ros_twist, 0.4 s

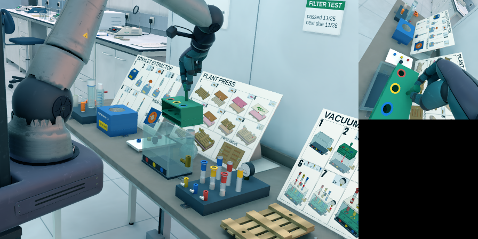R 618 84 1066, -1 -4 -100, 50 87 -3, 4, tips 15 34 124, 15 61 125, 6 45 63, -10 43 55, -22 41 51. Base. Camera -375 -707 1340, 74 61 -29, 65 -76 7

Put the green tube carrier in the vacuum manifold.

twist: {linear: {x: -0.023, y: 0.058, z: -0.049}, angular: {x: 0.01, y: 0.01, z: 0.28}}
gripper: {position: 0.000}
thumb: {thumb_x: 0.000, thumb_y: 0.000, thumb_z: 0.000}
index: {index_x: 0.000, index_y: 0.000, index_z: 0.000}
middle: {middle_x: 0.000, middle_y: 0.000, middle_z: 0.000}
ring: {ring_x: 0.000, ring_y: 0.000, ring_z: 0.000}
little: {little_x: 0.000, little_y: 0.000, little_z: 0.000}
cmd_vel: {linear: {x: 0.000, y: 0.000}, angular: {z: 0.000}}
